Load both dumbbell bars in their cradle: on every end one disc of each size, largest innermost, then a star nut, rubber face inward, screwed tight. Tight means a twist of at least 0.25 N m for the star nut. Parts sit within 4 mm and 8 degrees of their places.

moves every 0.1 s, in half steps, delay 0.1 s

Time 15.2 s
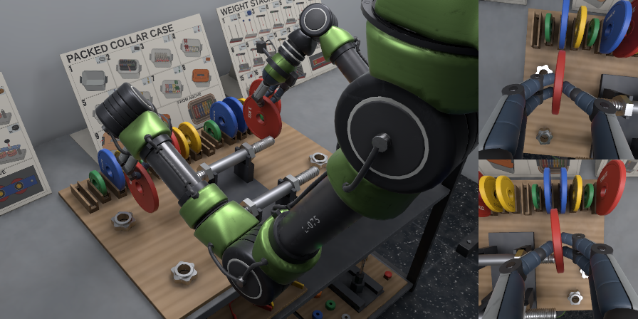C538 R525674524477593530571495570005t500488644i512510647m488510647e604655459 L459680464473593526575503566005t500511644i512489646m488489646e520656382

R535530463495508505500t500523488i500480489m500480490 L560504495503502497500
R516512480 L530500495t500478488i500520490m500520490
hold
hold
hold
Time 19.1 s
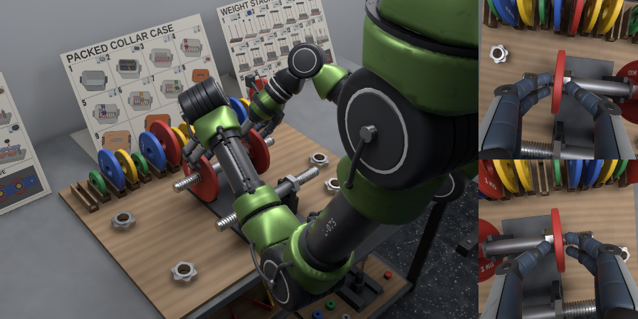C538 R516683503480592532577495563021t500481646i512518646m488518646e607659447 L488683478471593525573504568020t500519646i512482646m488481646e532659382

R513460487 L510472490
R518446500 L512458489
R524448523 L507454494
R525460564498498502500 L492458512
R527480601 L474468532500502500500
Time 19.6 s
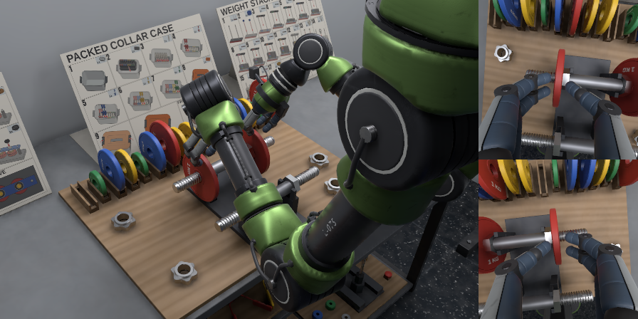C538 R519676503480592533577495563021t500481646i512518646m488518646e606659448 L489678477471593525573504568020t500519646i512482646m488481646e532659383

R526496627497498503500 L457482555
R527506637 L446494571502502498500
R525510640498498502500 L444502578
R527512639498498502500 L444508580503502497500
R527514637498498502500 L445514582
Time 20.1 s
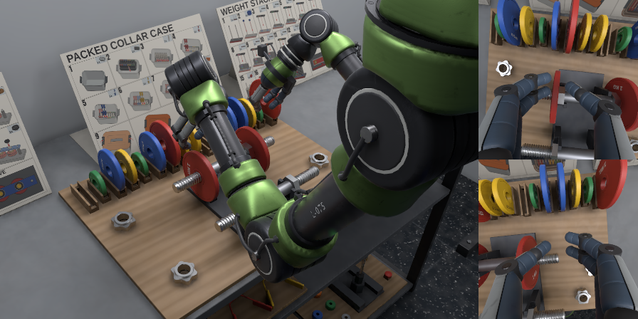C538 R523675527478593530577497564021t500481646i512518646m488518646e602654460 L481674488473593525574504567020t500519646i512482646m488481646e525653393

R527514637498498502500 L445516582503502497500
R525514638 L446518580503502497500
R524514636498498502500 L449516575
R522512618 L457514563504502499500
R519508592500500502500 L468510548
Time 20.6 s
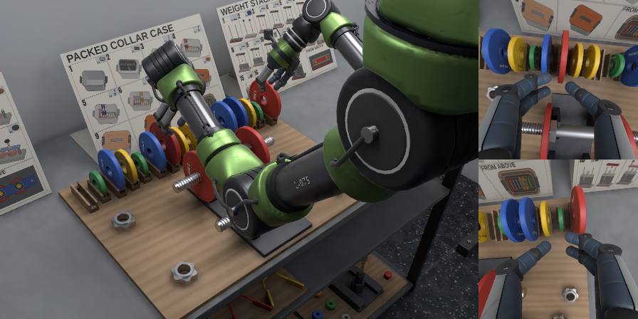C538 R528679555476593528576499566021t500481646i512518646m488518646e599644478 L469678505475593527575501566020t500519646i512482646m488481646e516643406

R513502557 L481504527
hold
hold
L500498498
hold
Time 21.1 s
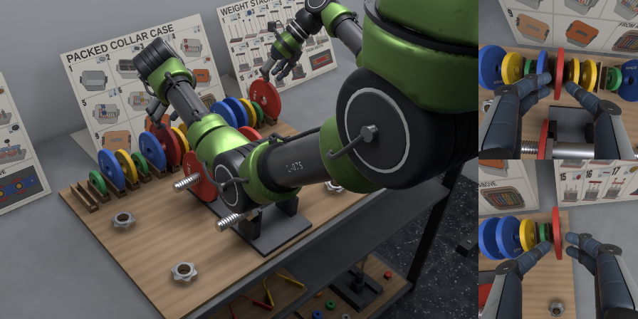C538 R530680568475593528575500566021t500481646i512518646m488518646e599636487 L465679511475593528575500566020t500519646i512482646m488481646e512637411

hold
hold
hold
R497498497
hold
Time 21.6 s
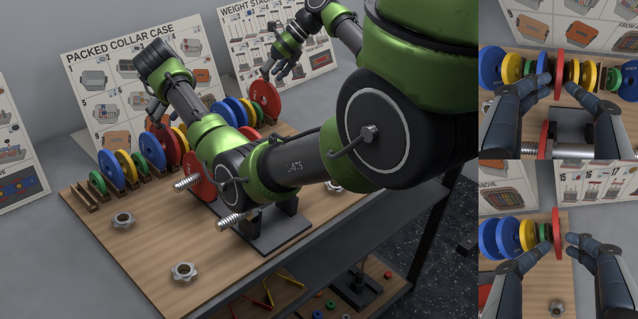C538 R530680568475593528576500566021t500481646i512518646m488518646e599636487 L465680511475593528575500566020t500519646i512482646m488481646e512637411

hold
hold
hold
R498508500 L498508500
R495518503 L495520505
R491530506 L492532508
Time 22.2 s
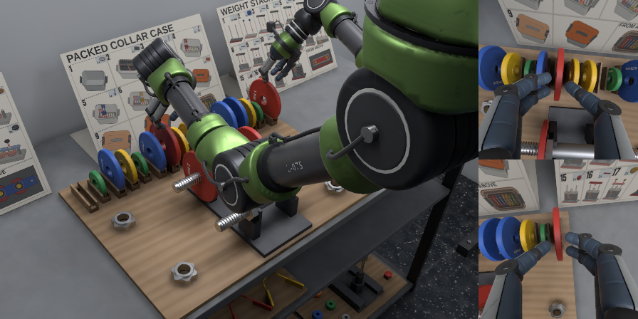C538 R529681568475593528576500565021t500481646i512518646m488518646e598636487 L465680511475593528575500566020t500519646i512482646m488481646e512637411

R490534508 L490536510502502500500
R492532508 L490534508
R493524506t500504500i500496500m500497500 L493526506t500496500i500503500m500504500
R496514501t500505500m500496500 L497516503500500500500t500495500i500504500m500505500
R500508498t500505500i500495500m500496500 L498508500t500495500
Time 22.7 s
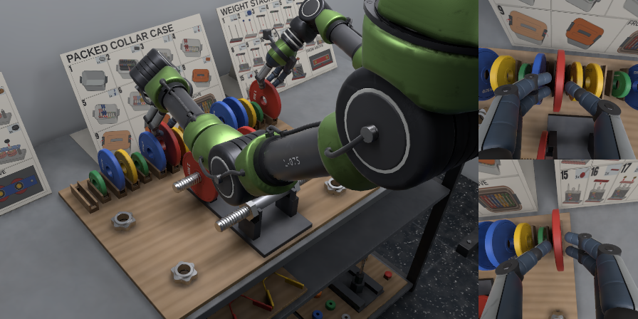C538 R527687570476593528576500565018t500482646i512517646m488517646e597634489 L463687514476593529576500565018t500517646i512483646m488483647e510635413

Rt500505500i500495500m500496500 Lt500495500i500504500m500505500
Rt500505500i500495500m500496500 Lt500499500i500504500m500505500
Rt500505500i500495500m500496500 Li500504500m500505500
Rt500500499i500500499m500496500 Li500504501m500500499
Rt500506497i500496498m500497499 Li500504501m500499500
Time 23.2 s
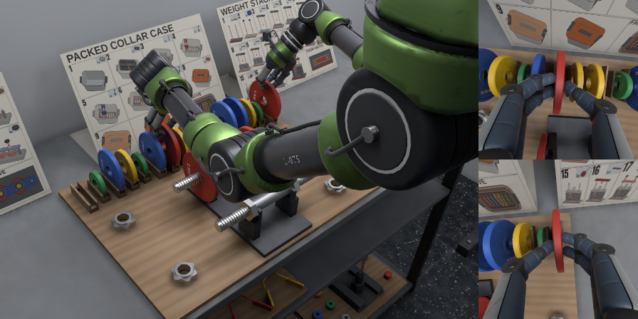C538 R527688570475593528576500566008t500487646i512512647m488513647e597633490 L463688514475593528576500565009t500515646i512488646m488489647e510634414

Rt500516492i500488495m500490495 Li500502500
R500498498t500525487i500481492m500483492 Lt500489496i500507497m500508498
R500494498t500526486i500480491m500481491 L502496498t500480491i500514493m500516494
R502480498t500524486 L502478498t500474485i500520489m500521490
R501462496 L501456496t500475486
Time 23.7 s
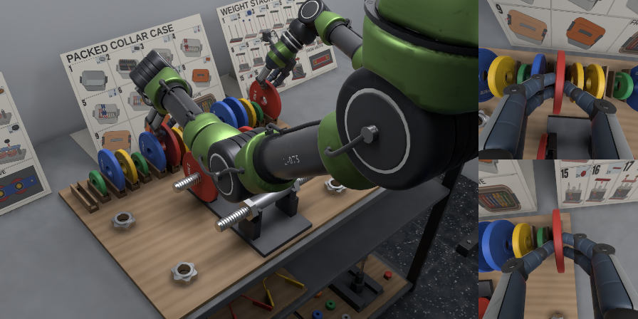C538 R527688570476593528576500565005t500489645i512511646m488511646e597633490 L463688514476593528576500565006t500513645i512490647m488490646e510634414

R504440489t500524487m500481491 L506426488502502500500m500520490
R510424479 L511400477504504501500i500520490
R524428450 L522382450506506501500
R536436422502500500500 L528382426504508501500
R545456398 L529394401502508502500
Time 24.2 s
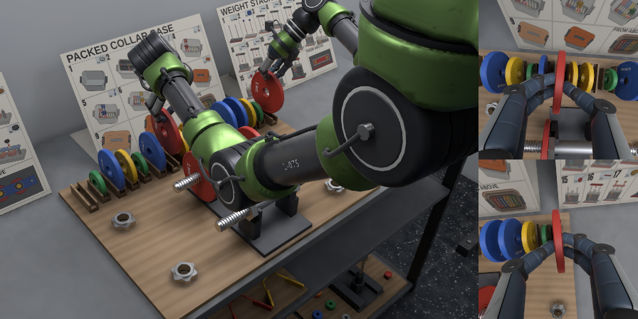C538 R529679567476593528576500565005t500490645i512511646m488512646e598636487 L464674510476592530577499564005t500512645i512490647m488490646e511637411

R548472387502502498500 L528412387501508504500
R547488381 L530436377499506504500
R545496379 L532454370495504505500
R544500377500500500500 L537472365
R544504377 L541486364493500504500
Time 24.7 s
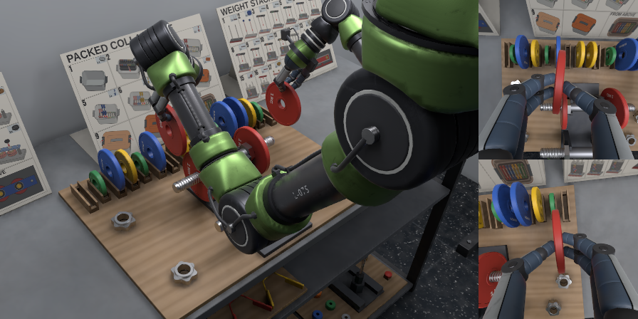C538 R538675545477593529576498565005t500490645i512512646m488512646e606650471 L471660488475592531580501560005t500512645i512490647m488490646e516647399

R542506376 L546500365495498503500
R542508378i500479490 L548512366495496503500
R540508378498498502500 L549526370496496501500
R540508378 L548540375496496499500
R540508378 L549552380498496498500
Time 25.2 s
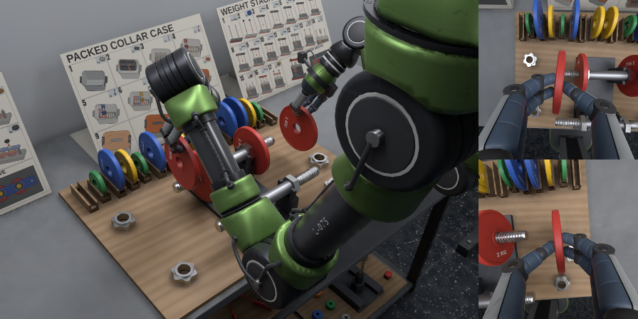C538 R547678521476593529576499565005t500490645i512511646m488512646e616660451 L479662462473592528579505561005t500512645i512490647m488490646e526657382

R542508378 L553562388500496498500t500477488i500521489m500521490
R540508378 L558570395501494496500
R541508382 L561572404503494495500
R535506400 L558564421505494495500
R528502422 L548550440505494495500
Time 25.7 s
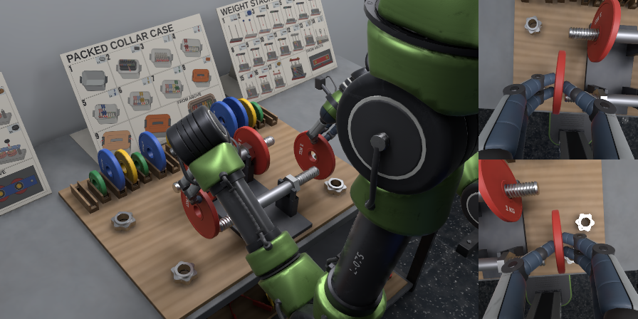C538 R555681497476593529576499565005t500490645i512511646m488512646e628664431 L490676441474593527577503564005t500512645i512490647m488490646e542664361

R518498451 L533530464
R509496475
Rt500523488m500480490
hold
hold
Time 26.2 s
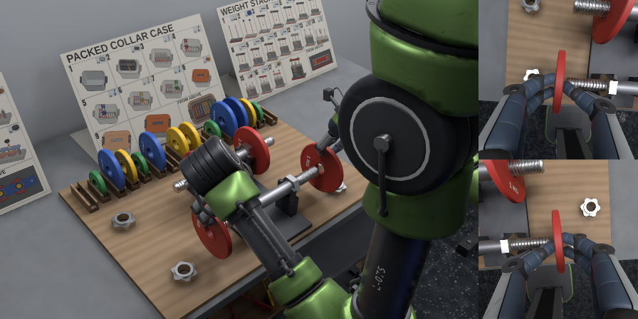C538 R557682489476593528576500565005t500490645i512511646m488512646e635664423 L495682436475593528576500565005t500512645i512490647m488490646e552664351

hold
R498492492502502500500 L510490500498498502500
R493492489503504497500 L513490503497496505500
R489494488 L516490507497496505500
R489494486503502497500 L516492509
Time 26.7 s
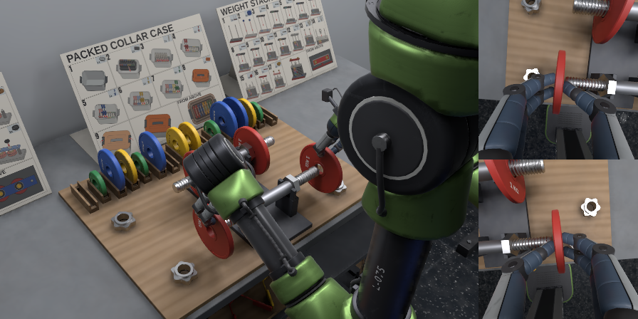C538 R556682488477593529576498565005t500489645i512511646m488512646e635664423 L496682436474593527575502566005t500512645i512490647m488490646e552664351

R489492486 L516492509498498502500
R486492483 L519492510
R478492476 L526492517
R471492470 L534492523
R465492465 L541492530
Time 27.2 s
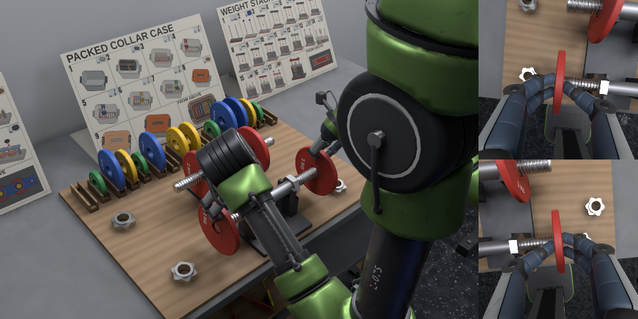C538 R553682486478593531577497564005t500489645i512511646m488512646e635664424 L500682439472593525574504567005t500512645i512490647m488490646e552664351

R463492461 L544492533
R461492462 L544492533
R461492462 L544494531
R465494465 L541494530
R470494468 L536494525
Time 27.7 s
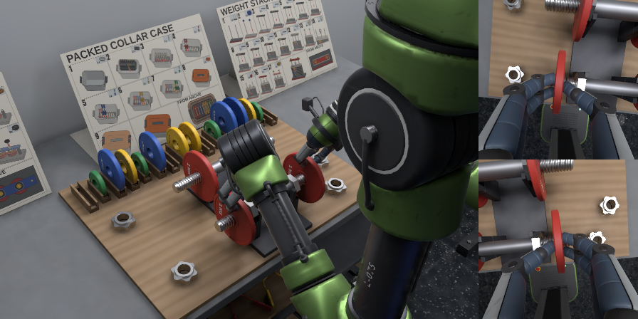C538 R545682479478593531577497564005t500489645i512511646m488512646e635664426 L508682446472593525574504567005t500512645i512490647m488490646e550664351

R478494474 L529492520
R483498481t500517492i500484493m500485493 L520498514t500483492i500517492m500516493
R489498488t500506498i500494498m500495498 L512500508t500494498i500506498m500506498
R494498493t500499500i500501500m500501500 L507500503t500501500i500499500m500499500
R499498496t500498500i500502500m500502500 Lt500502500i500498500m500498500
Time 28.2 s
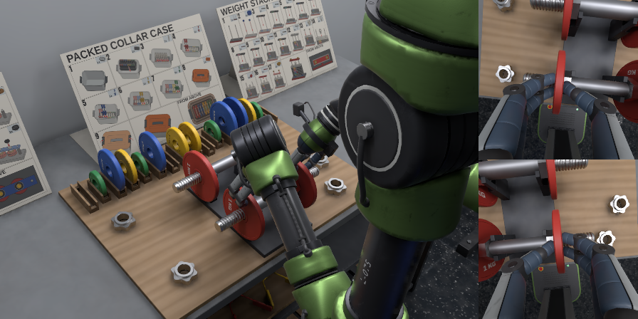C538 R541682475478593531577497564006t500489645i512512647m488512646e634664427 L512682450472593525574504567006t500512645i512490647m488490647e549664352

Rt500497500i500503500m500503500 Lt500503500i500497500m500497500
Rt500496499i500503499m500503499 Lt500504499i500497499m500497499
Rt500494500i500505499m500505500 Lt500505500i500494499m500494499
hold
Ri500502500m500502500
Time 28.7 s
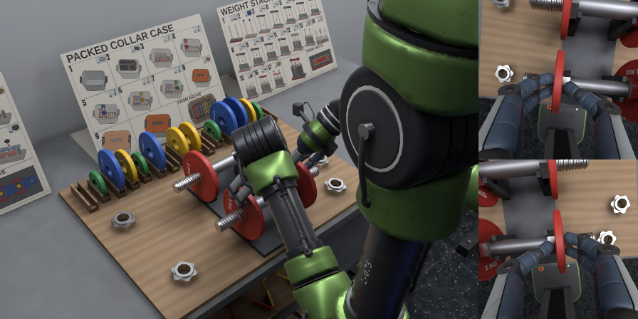C538 R540682475478593531577497564015t500484645i512516646m488517646e634664427 L512682450472593526574504567015t500517645i512485647m488485646e549664352

Li500499500
hold
R504500499t500499500
hold
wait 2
R508476490 L506478492
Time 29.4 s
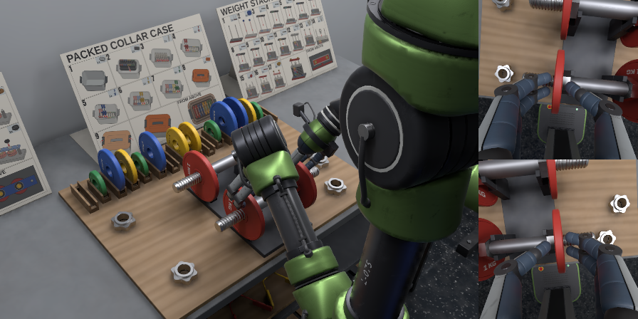C538 R541682475478593531577497564021t500480645i512519646m488519646e634664427 L512682450472593526574504567021t500519645i512482646m488481646e549664352

R513456487 L510458488
R508442500 L503444497
R497446525 L487444515
R478462564498500500500 L457456547502500500500
R461484599498498500500 L431472575502502498500
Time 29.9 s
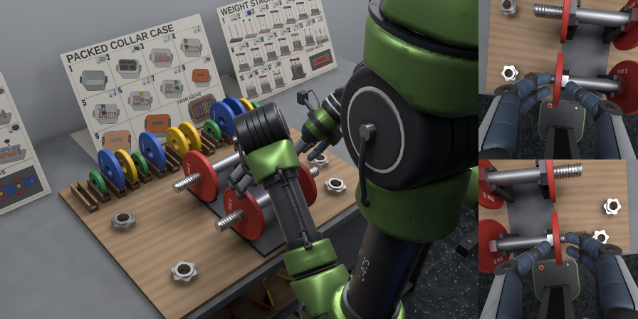C538 R541674476478593531577497564021t500480645i512519646m488519646e631664428 L512674450472592526574503567021t500519645i512482646m488481646e548664355

R450500624 L413488595
R444510635 L404496603502502498500
R442514636500500502500 L402504604
R444516635 L402506602504500499500
R444518634500500502500 L402512602
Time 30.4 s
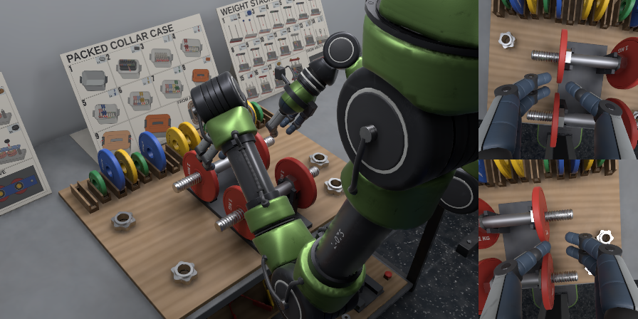C538 R532675498478593529576498565021t500480645i512519646m488519646e615662442 L496673467474593527575502566021t500519645i512482646m488481646e536661375

R444520634500498502500 L402518602
R444522635 L400524600502502500500
R442522636 L399530598
R444522635500500502500 L401532596
R445520629 L404534591
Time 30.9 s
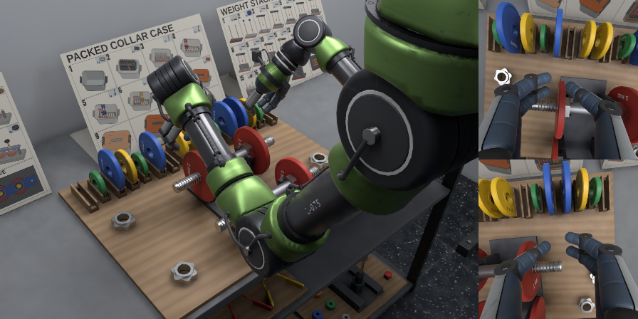C538 R520679525477593528575499566021t500480645i512519646m488519646e602654460 L475677488475593528575501566021t500519645i512482646m488481646e522652393

R452516613501500504500 L415530578
R461512591 L432524562
R476508557500500502500 L457514538
hold
R497498507
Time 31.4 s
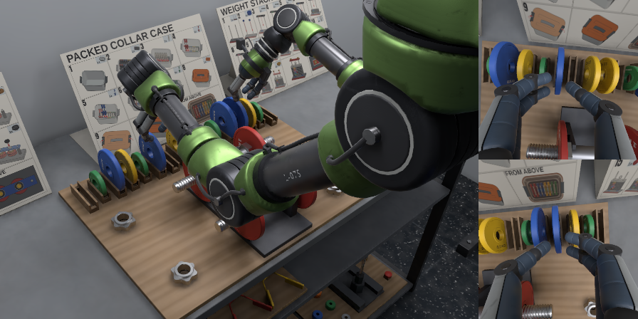C538 R510683548476593528575500566021t500480645i512519646m488519646e592641476 L458683504475593528575500566021t500519645i512482646m488481646e510640407

hold
L502498498
hold
hold
R500500498
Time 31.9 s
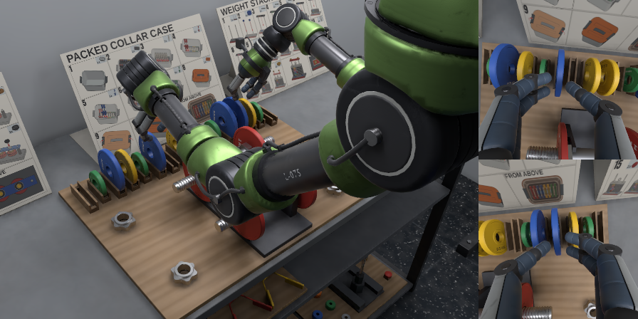C538 R509683549475593528575500566021t500480645i512519646m488519646e591640477 L458683504475593528575500566021t500519645i512482646m488481646e510639407

L502500500
hold
R500498498
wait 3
R498508500 L498508500500502498500
R495518503 L497518503
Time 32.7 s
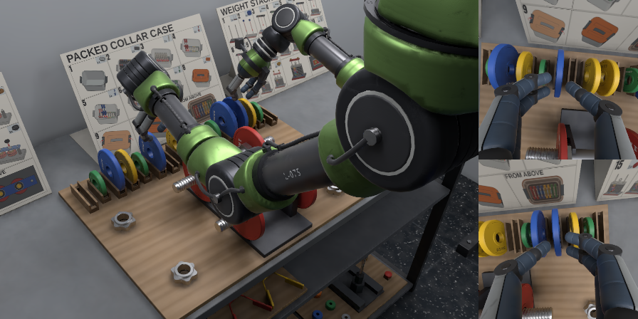C538 R509683549475593528575500566021t500480645i512519646m488519646e591640477 L458684505475593528575500566021t500519645i512482646m488481646e510639407

R492530508 L494530508
R490536510 L492534510
R492532508 L492532510
R493524506t500503500i500496500m500497500 L494524508t500497500i500503500m500503500
R497516503t500504500m500496500 L497516503t500496500i500504500m500504500
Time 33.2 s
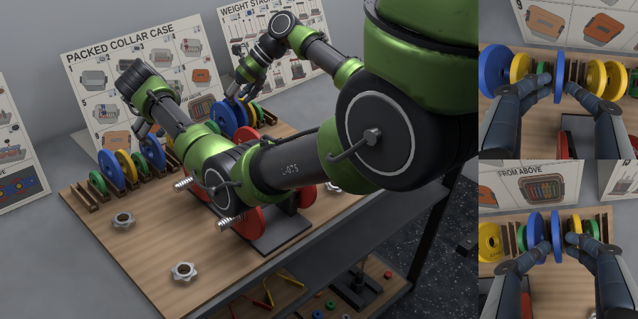C538 R507689550475593528575500566021t500480645i512519646m488519646e589638479 L457689506476593528576500565021t500519645i512482646m488481646e508636409

Rt500504500i500495500 Li500504500
R500504500t500504500i500495500m500496500 L500504498t500496500i500504500m500504500
Rt500504500i500495500m500496500 Lt500496500i500504500m500504500
Rt500499500i500495500m500496500 Lt500496500i500504500m500504500
R502498498i500495500m500496500 Lt500501500i500504500m500504500
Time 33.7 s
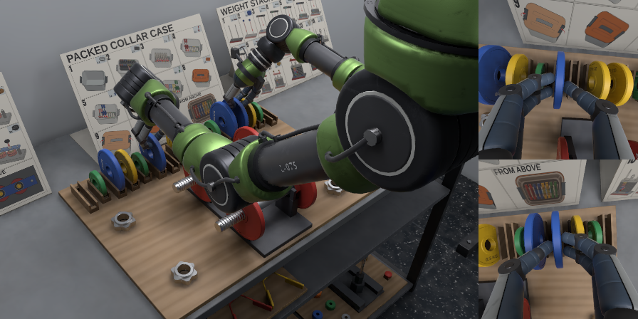C538 R507692551475593528575500566010t500485645i512512647m488514646e589637480 L456692507476593528576500565011t500514645i512487646m488486646e508635410

Ri500501500m500496500 Lt500502500i500499500m500504500
Ri500502500m500496500 Lt500495498i500503499m500502499
Rm500496500 Lt500483493i500510496m500508496
Rt500505498i500495498m500497498 Lt500475488i500518492m500515493
Rt500515494i500487495m500490495 Lt500475486i500520490m500518491
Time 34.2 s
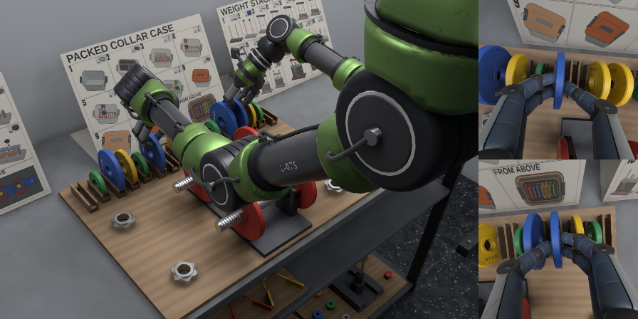C538 R507692551475593528575500566010t500483645i512512647m488509647e589637480 L456692507476593528576500565007t500513645i512489646m488489646e507635410

Rt500523488i500480491m500483491 Lt500477487
R502488498t500524488i500481491m500481491 L502486498m500519491
R502472498t500522488m500481491 L502468498t500478488
R503454495t500522489 L505450493
R506438490i500481491 L508430482502502500500
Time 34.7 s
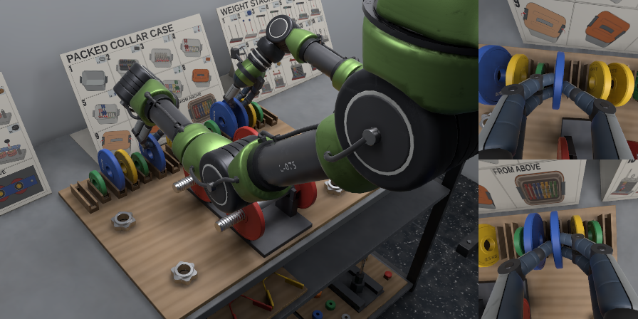C538 R507691551476593528575500566005t500486644i512509646m488508646e589638479 L456692507476593528576500565005t500511644i512489646m488489646e508636410

R521440473 L519424455502504500500
R540452450 L528430424502506498500
R560464429 L528446397502508500500
R573478416 L522468378500506502500
R578490409502498500500 L514486370497504505500
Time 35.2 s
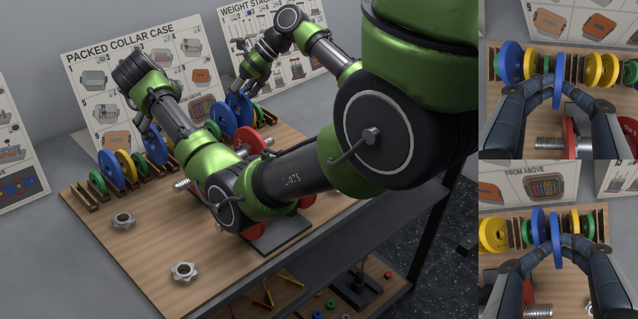C538 R510683547475593528575500566005t500486644i512508646m488508646e593643474 L458680500477593529577499563005t500511644i512489646m488489646e511642403

R579500406 L511502368495502507500
R577504407 L523514372497498505500
R575506405 L541522382498494502500
R566506411 L555524399502492498500
R552504423498502500500 L559522423501492496500
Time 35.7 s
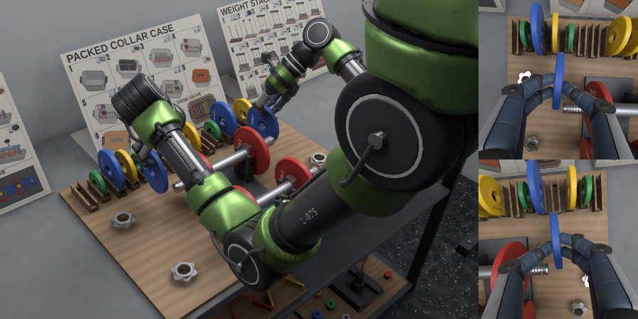C538 R527683528475593529575499566005t500486644i512508646m488508646e606656459 L463680473475592529578502562005t500511644i512489646m488489646e520655386

R535500445 L546514449501492496500
R518498469 L529506473502496498500
R507498486
R503496495
hold
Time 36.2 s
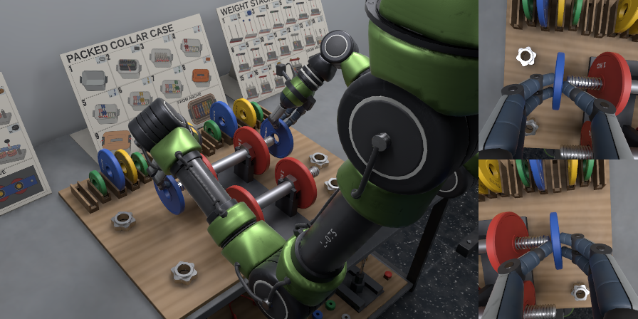C538 R533684517475593528575500566005t500486644i512508646m488508646e613660450 L471684463476593528576500565005t500511644i512489646m488489646e528660376

hold
hold
hold
Rt500521489i500480489m500481490
hold
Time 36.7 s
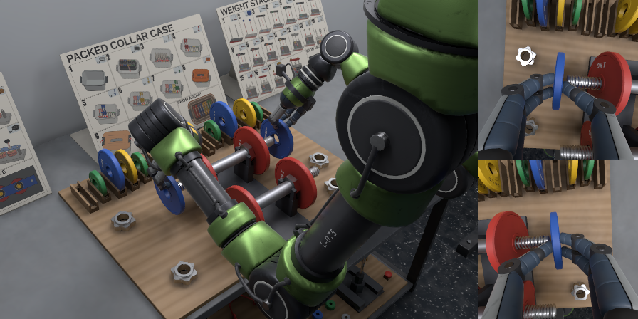C538 R534684517476593528575500566005t500486644i512508646m488508646e613660450 L471684463476593528576500565005t500511644i512489646m488489646e528660376

hold
R499494494503502497500 L508492500497498505500
R494494493507504496500 L512492506495496507500
R492494490 L516492509
R489494488503502497500 L517494511
R489494486 L516494509
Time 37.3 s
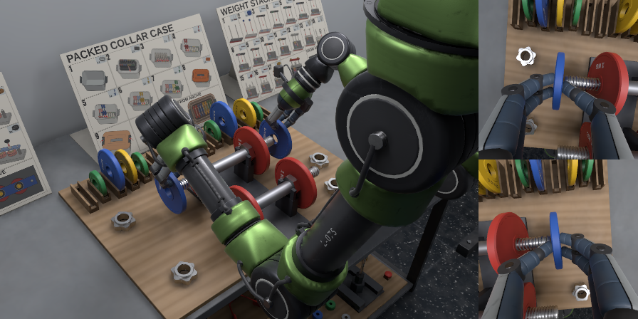C538 R532684517478592531576497564005t500486644i512508646m488508646e613660449 L473684464473593526574503567005t500511644i512489646m488489646e529660377

R489494486498500502500 L516494509502500500500
R486494485497498505500 L517494511503502497500
R486492483495498507500 L519494512505504495500t500479489i500521490
R483494479 L524494515
R481498480497498505500t500516493i500485493m500486493 L522500516505502495500t500484492i500516492m500515493
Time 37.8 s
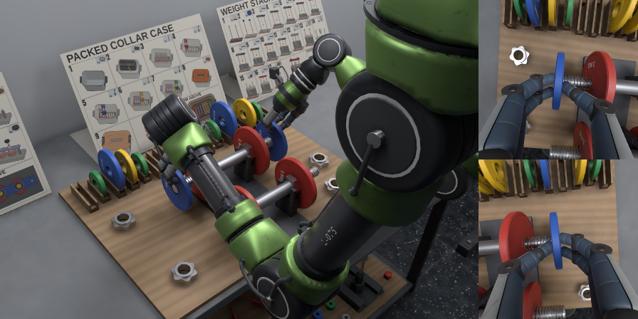C538 R529684514476593529576499565005t500486644i512508646m488508646e612660449 L476684467475593527575501566005t500511644i512489646m488489646e530660377

R488498484492494510500t500506498i500495498m500495498 L517498511508504492500t500494498i500506498m500505498
R495496489485488518500t500499500i500501500m500501500 L511496504515508484500t500501500i500499500m500499500
R501494496477484526500t500498500i500502500m500502500 L505494497521514475500t500502500i500498500m500498500
R503492497474482530500t500501500i500500499m500499500 L503492495526518470500t500499499i500500499m500501500
R503492497471482533500t500500499i500500499m500500499 L503492495529520465500t500500499i500500499m500500499
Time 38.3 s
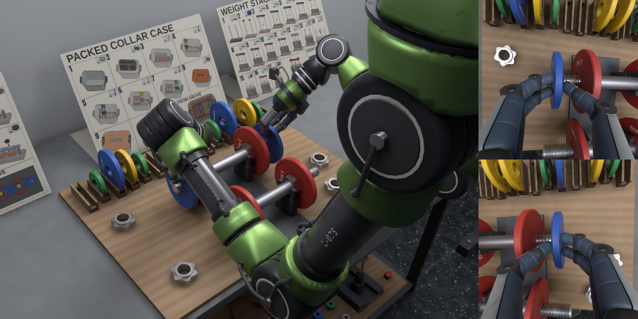C538 R527684512466592519571512569010t500484644i512511647m488511647e612660450 L478684469485592536578488561010t500513645i512486647m488486646e529660377

R503492495471482535500t500497499i500502499m500503499 L503492495531518464500t500503500i500497500m500497500
R503488493469482536500t500485500i500516499m500516499 L505490497531518464500t500514500i500488499m500487499
R502486491469482536500t500491501i500510500m500510500 L507488496531518464500t500509501i500494500m500494500
R501488487471482535500t500488501i500517499m500516499 L512488497529518465500t500512501i500487499m500487499
R500492484474484530500i500508500m500507500 L516492496526516470500t500505501i500495500m500495500
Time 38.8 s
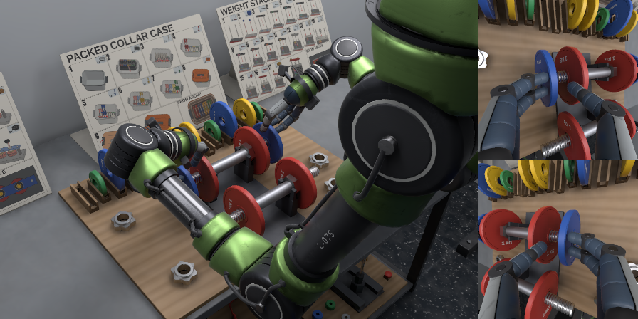C538 R527682510444582495556543571032t500474645i512523646m488522646e614659454 L480682469513582555578458545029t500523645i512477646m488477646e525659375

R498504480482488522500t500487500i500512500m500512500 L518502498518512478500t500512500i500488499m500488500
R494512475t500482501i500516501m500516501 L522512499t500518500i500480499m500482500
R483514469t500486501i500515501m500516501 L531514509i500478499m500479500
R469510464t500493500i500513500m500514500 L540508522t500511500m500482499
R460504460m500509500 L544502533502500500500i500498501m500496500
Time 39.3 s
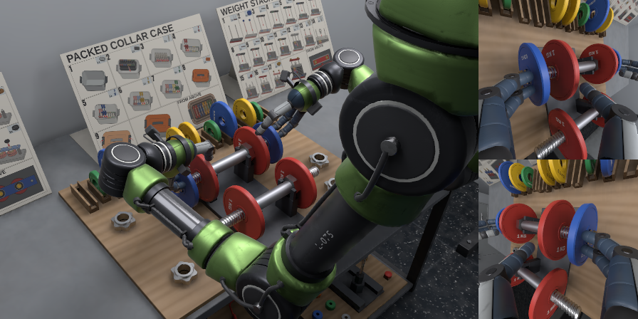C538 R525683506435574483545556570072t500455646i512544647m488544647e615659454 L484683470526574562575444536071t500542646i512453646m488455646e523659375

R456502459 L545500535i500505501
R462500466498500500500m500501500 L540502532i500508501m500507501
R472500474i500498500m500498500 L532500524i500508501m500506501
R484498483i500496500m500497500 L520498514m500506501
Ri500495500m500495500 Li500506501m500505500
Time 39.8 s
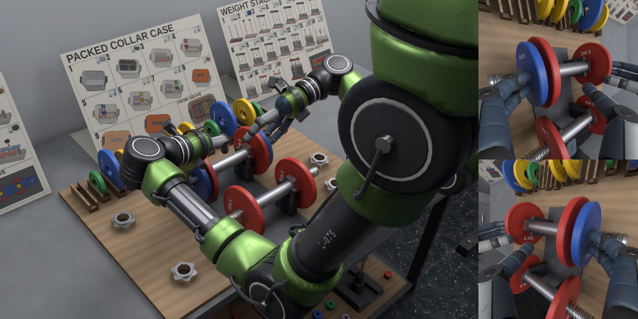C538 R518683499435574483545556569078t500455645i512549646m488550646e613659452 L492683476526574562575444535074t500545646i512454647m488454647e526659376

Ri500495501m500495500 Li500506500
Ri500494501m500494500 Li500507500m500506500
Ri500493501m500493500
Ri500492500m500492500 Li500507500m500506500
R503492505500500500500i500492500m500492500 L495492495500500500500i500508500m500507500
R512480518502500500500i500491500m500492500 L474480485
